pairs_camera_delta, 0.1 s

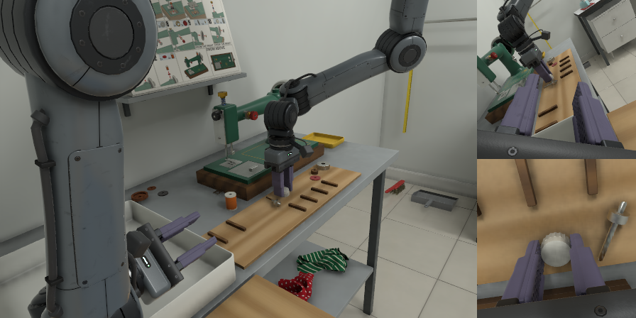R 123 82 925, 8 93 36, -68 32 -66, 30. L -64 118 543, 67 -31 67, 58 78 -22, 38. Base. Camera 449, -7 -93 -36

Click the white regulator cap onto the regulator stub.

R: position x=-1 y=-12 z=-5 rotation rx=+0.0 ry=+0.0 rz=+0.0 grip=-30 | base forward=+0 left=+0 turn_left=+0.0
